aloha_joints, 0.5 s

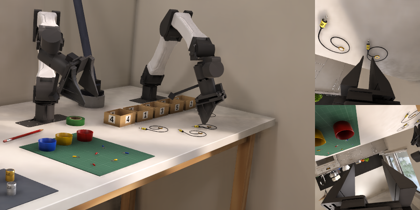R joints -41 -51 151 31 41 -23, 280 -334 125, 86 25 -43, -20 96 18, 75. L joints 31 36 78 52 107 47, 459 81 30, 36 13 -93, -31 95 1, 21. Camera 1324 -1508 471, -54 81 -22, 81 57 9
[0.545, 0.624, 1.362, 0.903, 1.870, 0.825, 0.28, -0.712, -0.886, 2.637, 0.547, 0.712, -0.396, 1.00]

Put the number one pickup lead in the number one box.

[0.545, 0.639, 1.403, 0.845, 1.870, 0.824, 0.28, -0.712, -0.886, 2.637, 0.547, 0.712, -0.396, 1.00]
